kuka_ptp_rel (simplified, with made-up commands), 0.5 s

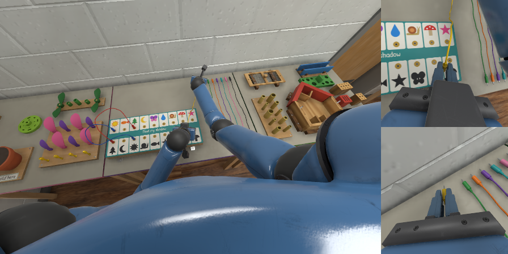R joints -5 34 52 -31 -39 -133, 796 -221 56, 77 -26 -59, -38 -92 -10, 11. L joints -47 -4 126 -13 -88 26, 405 -65 125, 54 -26 -80, -33 -94 9, 11. Torso joints 603. Base. Camera 92 -13 769, 45 -9 -89, -20 -98 0

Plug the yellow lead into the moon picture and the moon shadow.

R: PTP_REL {A1 -10.19, A2 5.35, A3 11.08, A4 1.62, A5 -35.41, A6 20.40}
R: GRIP(0.0)
L: PTP_REL {A1 6.18, A2 -7.02, A3 8.87, A4 -1.57, A5 1.74, A6 13.65}
L: GRIP(0.0)
